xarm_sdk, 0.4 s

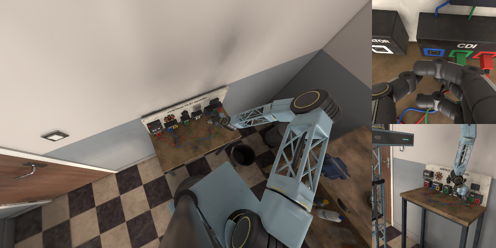R 460 573 58, 9 61 -79, 99 -16 -1, 18, tips 0 -32 176, 30 -20 146, 0 9 177, -30 -18 148. Base. Head 56 66. Camera -27 253 1133, 22 34 -91, 83 -56 0
arm.set_servo_cartesian([459.9, 572.8, 58.0, -179.5, -38.2, 80.7])
arm.set_gripper_position(99)
arm.move_thumb(0.0, -32.1, 176.4)
arm.move_index(30.3, -19.7, 145.7)
arm.move_middle(0.0, 9.0, 177.0)
arm.move_ring(-30.3, -18.4, 147.5)
base.move(0.0, 0.0, 0.0)
head.move(56.3, 66.1)

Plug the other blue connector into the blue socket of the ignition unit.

arm.set_servo_cartesian([459.2, 566.5, 62.6, -178.7, -38.5, 79.2])
arm.set_gripper_position(95)
arm.move_thumb(0.0, -31.0, 176.0)
arm.move_index(30.3, -19.9, 145.4)
arm.move_middle(0.0, 8.8, 177.1)
arm.move_ring(-30.3, -18.3, 147.7)
